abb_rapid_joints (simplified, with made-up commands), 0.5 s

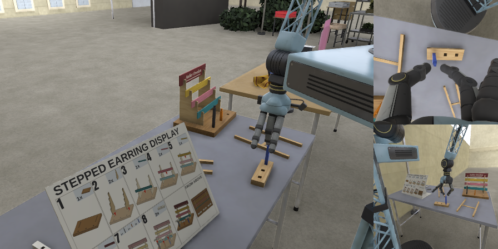R joints 29 61 25 135 -115 22 -26, 444 -13 141, -4 4 -100, -61 79 6, 21, tips 0 -24 176, 30 125 157, 0 21 178, -30 125 157. Torso joints 794. Base. Camera -296 690 662, 81 -39 -44, -43 -90 1
MoveAbsJ [29.3,60.9,25.3,134.5,-114.7,22.4,-26.2], v10, fine, tool0;
g_MoveTo 21.4;
Set_thumb [0.0,-23.7,176.0];
Set_index [30.3,124.8,156.9];
Set_middle [0.0,21.1,178.4];
Set_ring [-30.3,124.7,157.0];
Set_torso [794.1];
Set_base [0.0,0.0,0.0];

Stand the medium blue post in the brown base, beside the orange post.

MoveAbsJ [30.1,64.4,25.5,133.0,-118.1,24.2,-24.5], v50, fine, tool0;
g_MoveTo 3.4;
Set_thumb [0.0,-14.8,175.9];
Set_index [30.3,124.9,157.2];
Set_middle [0.0,10.4,178.4];
Set_ring [-30.3,124.7,157.2];
